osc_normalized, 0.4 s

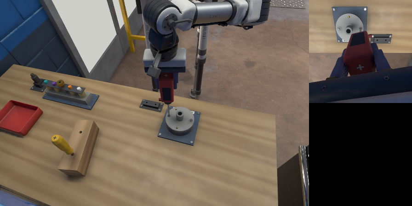R 678 17 230, 1 0 -100, 5 -100 0, 42. Base. Camera 1073 79 681, -57 -16 -80, -14 99 -10

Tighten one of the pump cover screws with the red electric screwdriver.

[-0.003, 0.002, -0.005, 0.000, 0.000, 0.000, 0.47, 0.000, 0.000, 0.000]
